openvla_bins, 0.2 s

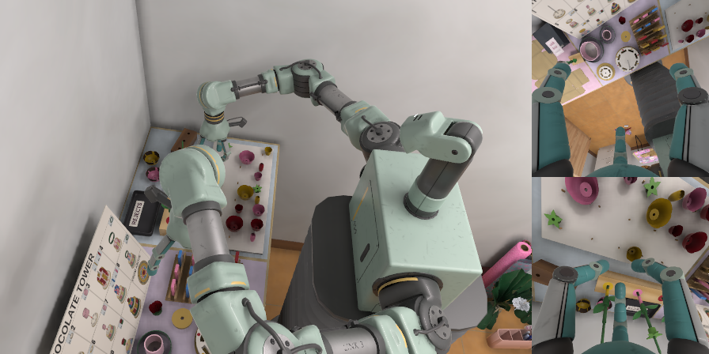R -162 -76 1503, -4 68 73, -24 70 -67, 38, tips 0 -27 146, 23 13 147, -23 13 146. L -133 141 857, -11 62 78, 4 -78 62, 142, tips 0 82 147, 71 -41 147, -71 -41 147. Base. Camera 1291, 11 -61 -78

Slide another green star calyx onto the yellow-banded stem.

135 110 159 133 129 136 68 128 128 128 128 128 128 128 128 128 128 128 128 128 128 128 255 128 128 128 128 128 128 128 128 128 128 128 128
